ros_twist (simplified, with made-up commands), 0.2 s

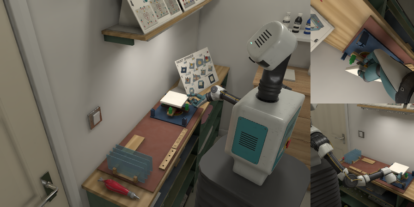R 587 -467 120, 95 28 13, 10 12 -99, 3, tips 15 35 123, 16 61 124, 7 45 62, -10 43 56, -22 41 51. Base. Camera -187 728 970, 56 -63 -54, -75 -66 -1

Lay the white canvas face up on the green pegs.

twist: {linear: {x: 0.000, y: 0.000, z: 0.000}, angular: {x: 0.00, y: 0.00, z: 0.00}}
gripper: {position: 0.000}
thumb: {thumb_x: 0.000, thumb_y: 0.000, thumb_z: 0.000}
index: {index_x: 0.000, index_y: 0.000, index_z: 0.000}
middle: {middle_x: 0.000, middle_y: 0.000, middle_z: 0.000}
ring: {ring_x: 0.000, ring_y: 0.000, ring_z: 0.000}
little: {little_x: 0.000, little_y: 0.000, little_z: 0.000}
cmd_vel: {linear: {x: 0.000, y: 0.000}, angular: {z: 0.00}}
